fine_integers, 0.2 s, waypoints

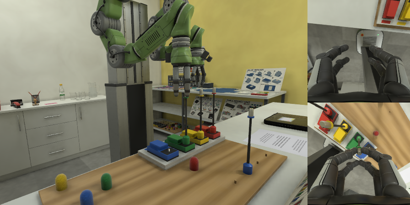R 369 -164 987, 1 0 -100, 59 -81 0, 6, tips 18 -9 146, 18 13 146, -18 6 146, -18 -6 146. L 221 180 993, 0 0 -100, -4 -100 0, 49, tips 18 33 147, 18 -32 147, -18 -32 147, -18 32 147. Base. Camera 727 -676 1057, -68 71 -17, 72 69 -3
36897,-16419,98707,29852,9718,145,603,1806,-941,14643,1842,1262,14625,-1842,554,14586,-1842,-567,14580,22056,17994,99345,-31384,584,-38,4930,1843,3282,14655,1842,-3248,14658,-1842,-3248,14658,-1842,3248,14660,0,0,0

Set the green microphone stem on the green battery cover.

36898,-16649,98580,29386,11133,41,704,1815,-945,14590,1842,1415,14563,-1842,708,14530,-1842,-597,14516,22058,17973,99344,-31384,582,-18,4959,1843,3323,14705,1842,-3239,14691,-1842,-3239,14692,-1842,3241,14694,11,9,0
